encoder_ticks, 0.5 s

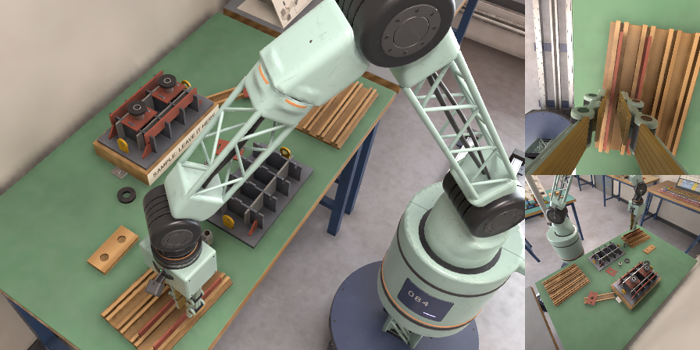R joints 40 29 116 0 35 -34, 534 -431 897, 0 0 -100, -11 -99 0, 19. Torso joints 21. Base. Camera 878 -60 2001, -52 -31 -80, -54 84 3
2508,2380,3365,2045,2447,1661,19,21,0,0,2048

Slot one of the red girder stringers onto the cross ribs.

2510,2398,3370,2053,2426,1652,12,21,0,0,2048
